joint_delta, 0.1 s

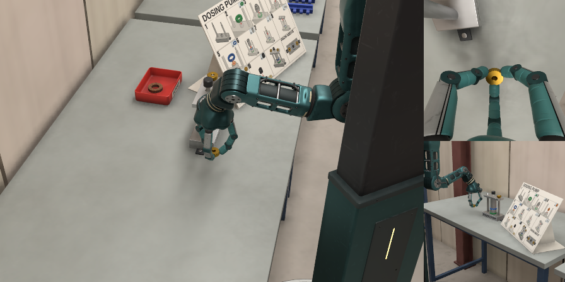R joints -63 -10 114 -29 -76 -133, 257 230 68, 0 0 -100, -96 -27 0, 24, tips 0 -20 152, 18 10 152, -17 10 152. Torso joints 828. Base. Camera -857 786 1075, 71 -35 -62, -44 -90 1

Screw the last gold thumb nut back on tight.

R556529578541433394485t500518491i477487486m524487485 B500500500
